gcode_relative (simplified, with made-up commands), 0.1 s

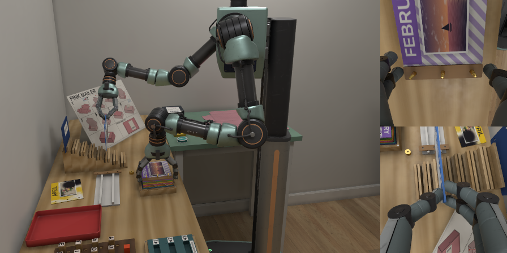R 611 -44 199, -2 58 -81, 97 19 12, 0, tips 0 -7 145, 12 7 146, -12 7 147. L 340 250 63, 6 -17 -98, -98 -17 -3, 116, tips 0 65 145, 12 -71 146, -12 -65 146. Base. Camera 132 1413 668, 7 -94 -33, -100 -7 -1

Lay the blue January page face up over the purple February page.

T1 G91 G1 X-1.0 Y2.1 Z-0.1 A-0.1 B1.1 C-0.7 S0.5
T2 G91 G1 X-0.1 Y0.3 Z5.5 A0.0 B0.0 C0.0 S118.2
